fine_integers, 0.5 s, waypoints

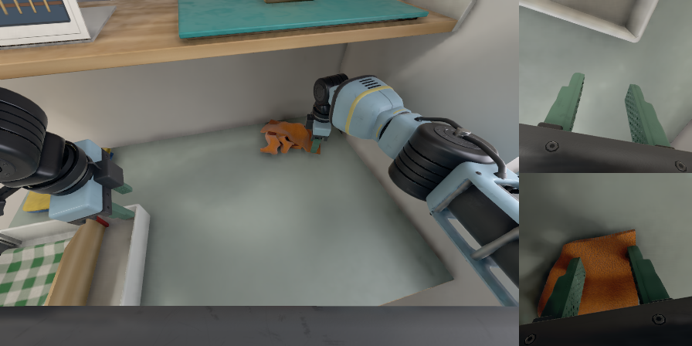R 702 -191 797, 6 -1 -100, -98 16 -6, 44. L 385 257 949, 21 0 -98, 92 34 20, 43. Base. Head 0 52. Camera 197 0 1278, 62 0 -79, 0 -100 0
70250,-19077,79675,-20073,23647,-738,4403,38526,25714,94918,17008,24251,1852,4276,0,0,0,3,9088

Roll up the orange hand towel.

70122,-19052,79251,-20082,23634,-907,3143,38591,25668,94879,17012,24258,1846,4276,6,-4,0,7,9089
